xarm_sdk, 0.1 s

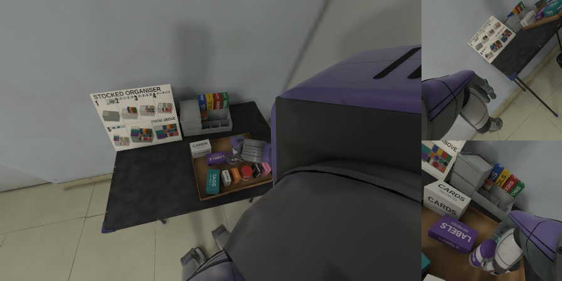R 282 -323 831, -1 0 -100, 90 -44 0, 23, tips 15 20 124, 15 71 126, 7 44 68, -10 41 60. L 176 455 881, 27 3 -96, -81 54 -21, 40, tips 15 -19 124, 24 -74 125, 6 -75 125, -10 -40 66. Base. Head -35 55. Camera 72 -41 1417, 47 -33 -82, -57 -82 0
right.set_servo_cartesian([281.7, -322.6, 830.9, -179.7, 0.3, 63.6])
right.set_gripper_position(202)
right.move_thumb(15.2, 19.7, 124.3)
right.move_index(15.3, 71.3, 125.7)
right.move_middle(6.5, 43.6, 67.8)
right.move_ring(-10.2, 40.6, 60.2)
left.set_servo_cartesian([176.2, 455.3, 881.1, -167.8, 9.9, -121.5])
left.set_gripper_position(356)
left.move_thumb(15.3, -19.4, 124.0)
left.move_index(23.9, -74.4, 125.0)
left.move_middle(6.2, -74.9, 125.0)
left.move_ring(-10.0, -40.1, 66.1)
base.move(0.0, 0.0, 0.0)
head.move(-34.9, 55.1)

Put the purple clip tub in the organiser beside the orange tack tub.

right.set_servo_cartesian([287.8, -324.5, 857.9, -180.2, 0.4, 63.6])
right.set_gripper_position(71)
right.move_thumb(15.9, 28.6, 122.7)
right.move_index(16.3, 61.9, 124.1)
right.move_middle(6.5, 43.6, 64.8)
right.move_ring(-10.2, 41.6, 57.2)
left.set_gripper_position(355)
left.move_thumb(15.2, -19.5, 124.0)
left.move_index(23.9, -74.3, 124.9)
left.move_middle(6.2, -75.2, 125.0)
left.move_ring(-10.0, -40.0, 66.2)
base.move(-0.2, 0.0, 0.0)
